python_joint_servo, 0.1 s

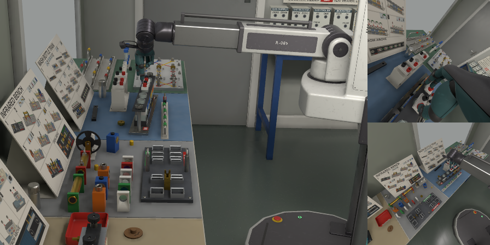R joints -17 92 213 -37 -90 82, 762 108 166, -4 -1 -100, 40 -92 -1, 50, tips 14 15 122, 24 80 123, 6 80 123, -8 31 77, -18 31 68. Torso joints 640. Base. Camera 61 2127 849, 23 -90 -38, -96 -26 3
arm.servo_j([-0.299, 1.612, 0.213, -0.637, -1.568, 1.429])
arm.gripper.move(0.050)
arm.move_thumb(0.014, 0.015, 0.122)
arm.move_index(0.024, 0.080, 0.123)
arm.move_middle(0.006, 0.080, 0.123)
arm.move_ring(-0.008, 0.031, 0.077)
arm.move_little(-0.018, 0.031, 0.068)
torso.move(0.640)
base.move(0.000, 0.000, 0.000)

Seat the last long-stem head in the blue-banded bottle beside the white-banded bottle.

arm.servo_j([-0.272, 1.612, 0.201, -0.600, -1.398, 1.196])
arm.gripper.move(0.051)
arm.move_thumb(0.015, 0.015, 0.122)
arm.move_little(-0.018, 0.032, 0.070)
